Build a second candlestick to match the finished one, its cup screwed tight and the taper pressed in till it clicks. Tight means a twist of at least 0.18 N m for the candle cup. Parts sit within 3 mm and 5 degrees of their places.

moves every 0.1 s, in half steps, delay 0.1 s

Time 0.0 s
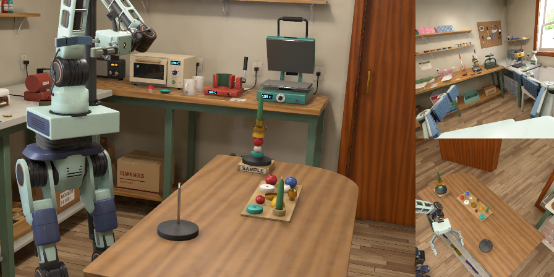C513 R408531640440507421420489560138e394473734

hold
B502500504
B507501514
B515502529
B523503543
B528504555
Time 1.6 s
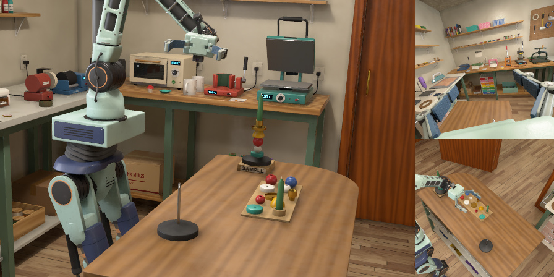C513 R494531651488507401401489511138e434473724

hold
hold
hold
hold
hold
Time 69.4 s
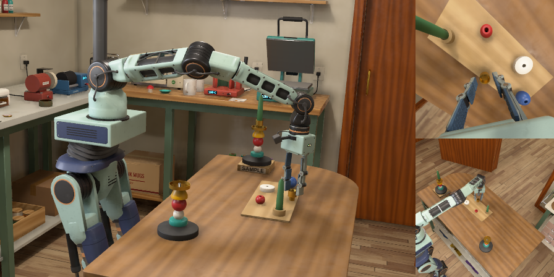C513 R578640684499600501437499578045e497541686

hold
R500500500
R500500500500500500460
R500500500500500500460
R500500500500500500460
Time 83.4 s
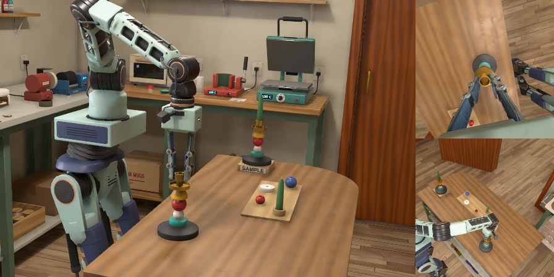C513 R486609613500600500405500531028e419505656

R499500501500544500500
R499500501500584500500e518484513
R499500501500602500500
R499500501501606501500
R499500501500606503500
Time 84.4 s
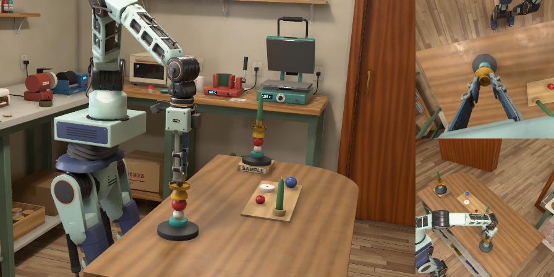C513 R486609613501600500543500590028e431496665

R499500501501608501500e527492513
R499500501501606501500
R499500501501604501500
R500500503501604501500
R500500503501606501500
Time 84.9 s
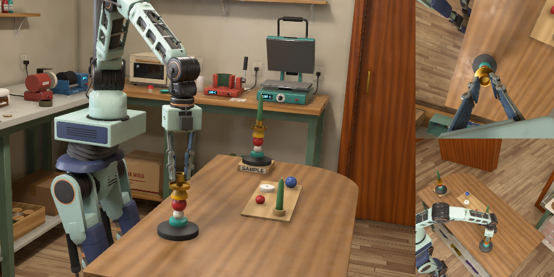C513 R486609613500600500599500513028e438494670

R500500503501606501500e522496512
R500500503501606501500
R500500503501604501500
R500500503500606503500
R500500503500604503500
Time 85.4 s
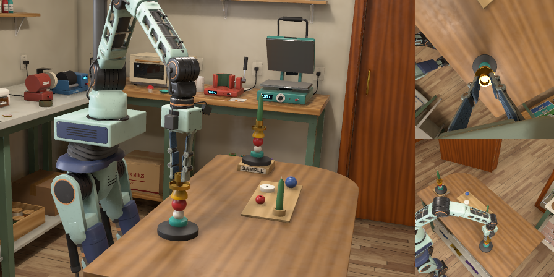C513 R486610613501600500565499424028e445493674

R501500501501606501500e524500513
R501500501501604501500
R501500501501606501500
R501500501501606501500
R501500501501606501500
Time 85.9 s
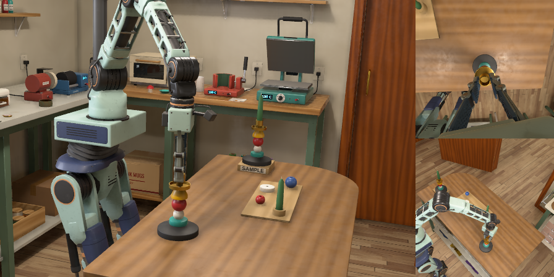C513 R486610613501600500473500404028e452492678

R501500501501600501500e521504510
R501500501501560501500
R501500501500522500500
hold
hold
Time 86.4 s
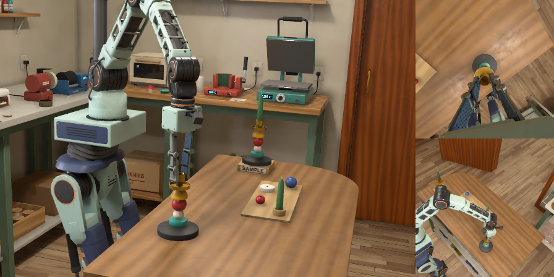C513 R486610613500600500431500427028e454493680

R500500500500500500515
R500500500500500500510
hold
hold
R500500500500492500500
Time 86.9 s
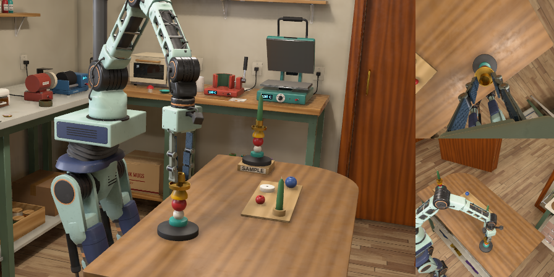C513 R486610613500600500431500427038e455493680

R500500500500456500500
R500500500501418499500
R497500500501398499500
R499500499500396500500
R500500500500396500500e472500483
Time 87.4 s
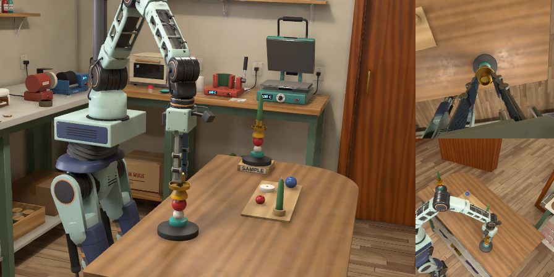C513 R486610613500600500496500400038e450493677

R500500500500396500500
R499500499501394499500
R500500500501396499500
R500500500500396500500
R500500500500396500500
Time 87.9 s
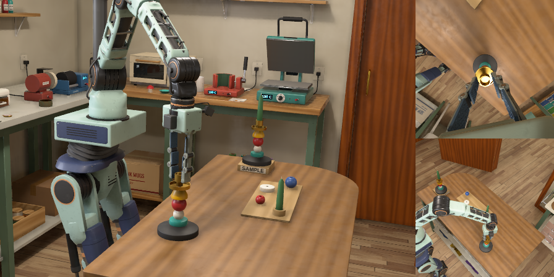C513 R486610613500600500581500442038e443493673

R500500500501396499500e471506481
R500500500501394499500
R499500499499398499500
R501502501500394500500
R500502500501396499500e471510478
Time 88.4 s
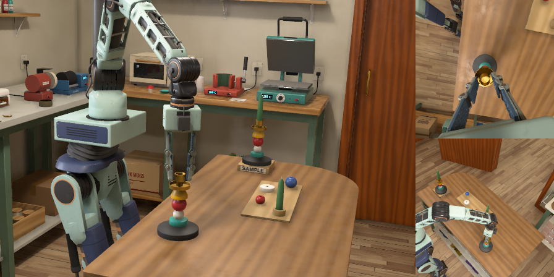C513 R486610614500600500594500535038e437494669

R500500500501396499500
R499498499500396500500
R501500501500396500500e473514481
R500502500501398499500
R499500499501396499500
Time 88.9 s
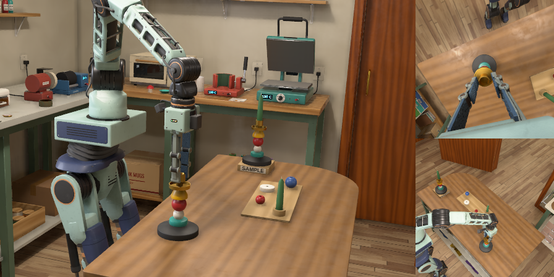C513 R486610613500600500523500597038e429498664

R500500500499394499500
R500500500499396499500e471516481
R499500501500396500500
R499500499500398500500
R500502500500398500500
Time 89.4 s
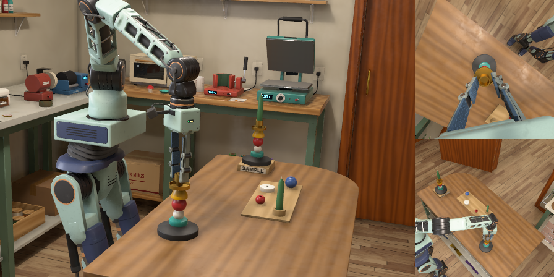C513 R486610613500600500431500572038e422502659

R501500501501404499500e475524480
R500500500501440499500
R500500497500480500500
hold
R501500501500500500462
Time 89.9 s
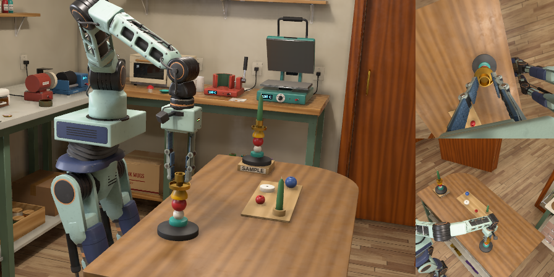C513 R486610613500600500406500533038e419505656

hold
hold
hold
hold
hold
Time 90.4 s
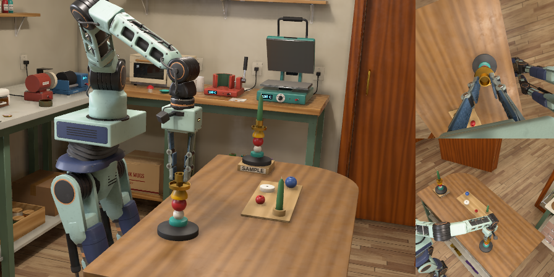C513 R486610613500600500406500533028e419505656

R499500501500508500500
R499500501500544500500
R499500501500584500500
R499500501500602500500
R499500501500604503500e524482516
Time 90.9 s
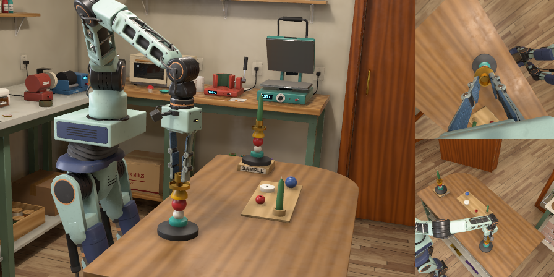C513 R486610613501600500435500576028e422502659

R499500501500604503500
R499500501501606501500
R499500501501606501500
R499500501501606501500
R499500501501606501500e527490516
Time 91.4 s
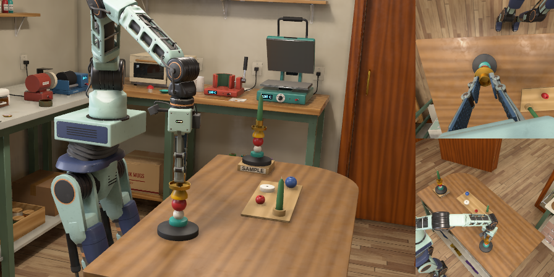C513 R486610613501600499528500596027e429497664

R499500501501606501500
R499500501501606501500
R499502501501606501500
R499502501501604501500
R500502503501604501500e522496512
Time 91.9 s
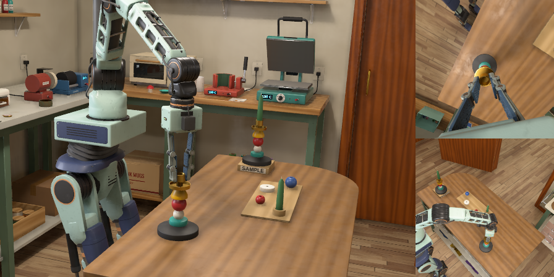C513 R486610613500600499596500529027e437494669

R500502503501606501500
R500502503501604501500
R500502503501604501500
R500502503501604501500
R500502503501606501500
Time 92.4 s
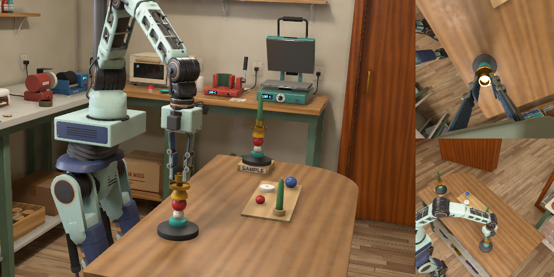C513 R486610613500600500577499436027e444493673

R500502503501606501500e522500512
R501502501501604501500
R501502501501604501500
R501502501501602501500
R501502501501604501500
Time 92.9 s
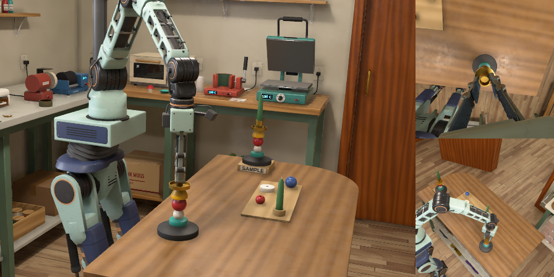C513 R486610613501600500488500401027e450493678

R501502501501604501500e524504510
R501502501501596501500
R501500501501562501500
R501500501501522501500
hold
